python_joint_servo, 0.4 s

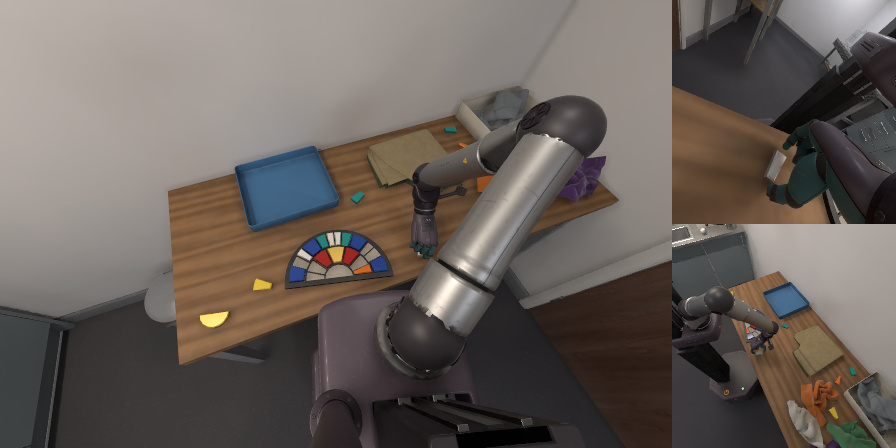R joints 41 58 27 103 143 -67 10, 346 -152 29, 0 0 -100, -100 -1 0, 36, tips 15 11 124, 15 82 126, 6 44 74, -10 40 66, -21 39 59. Torso joints 754. Base. Camera 8 148 803, 49 -4 -87, -7 -100 0
arm.servo_j([0.709, 1.012, 0.476, 1.798, 2.502, -1.177, 0.177])
arm.gripper.move(0.036)
arm.move_thumb(0.015, 0.011, 0.124)
arm.move_index(0.015, 0.082, 0.126)
arm.move_middle(0.006, 0.044, 0.074)
arm.move_ring(-0.010, 0.040, 0.066)
arm.move_little(-0.021, 0.039, 0.059)
torso.move(0.754)
base.move(0.000, 0.000, 0.000)

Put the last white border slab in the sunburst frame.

arm.servo_j([0.702, 1.041, 0.465, 1.786, 2.488, -1.159, 0.186])
arm.gripper.move(0.025)
arm.move_thumb(0.015, 0.020, 0.124)
arm.move_index(0.016, 0.074, 0.126)
arm.move_middle(0.006, 0.044, 0.075)
arm.move_ring(-0.010, 0.041, 0.066)
